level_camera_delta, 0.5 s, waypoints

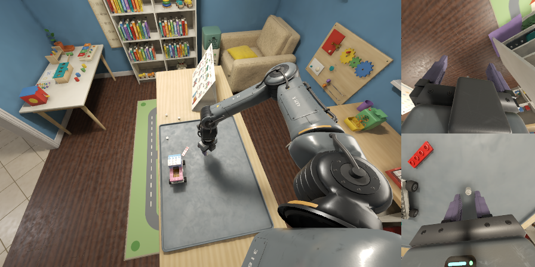R 36 769 370, 0 100 0, 77 0 64, 32. L -389 734 -542, 0 100 0, 58 0 82, 94. Base. Head -55 58. Camera 831, 0 85 53, 100 0 0

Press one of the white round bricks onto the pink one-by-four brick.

R500508501501500500500 L500500500 B500500500
